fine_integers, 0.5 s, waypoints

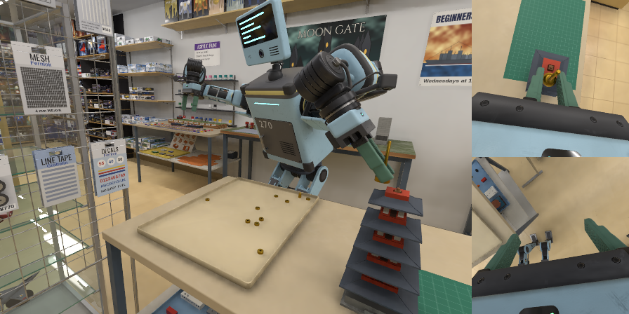R 438 -278 314, 17 0 -98, 0 -100 0, 110. L 525 696 262, -21 60 -77, 95 33 -1, 23. Base. Camera 976 865 386, -58 -78 -25, -81 59 3
43824,-27803,31406,-31251,75,-2728,11000,52499,69596,26158,-14684,-20548,-5234,2266,0,0,0

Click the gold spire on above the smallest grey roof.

43842,-27735,31377,-31252,74,-2727,11000,51706,71904,25958,-14679,-20556,-5234,0,-24,24,4
